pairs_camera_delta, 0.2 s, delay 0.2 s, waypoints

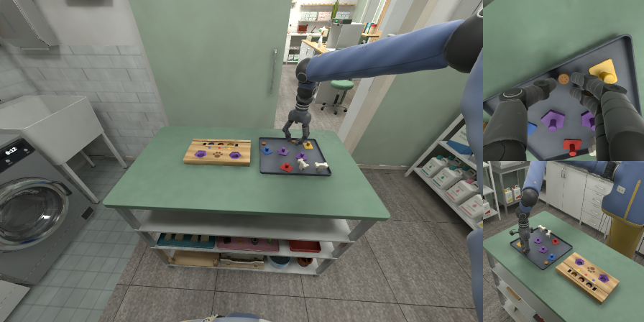R 288 -118 917, 0 74 67, 85 35 -39, 24, tips 0 -24 177, 15 23 178, -15 22 178. Base. Camera 557, 0 -74 -67

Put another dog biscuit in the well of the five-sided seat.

position x=+0 y=+5 z=+4 rotation rx=+0.0 ry=+0.0 rz=+0.1 grip=+1 thumb thumb_x=+0 thumb_y=+0 thumb_z=+0 index index_x=+0 index_y=+0 index_z=+0 middle middle_x=+0 middle_y=+0 middle_z=+0 | base forward=+0 left=+0 turn_left=+0.0
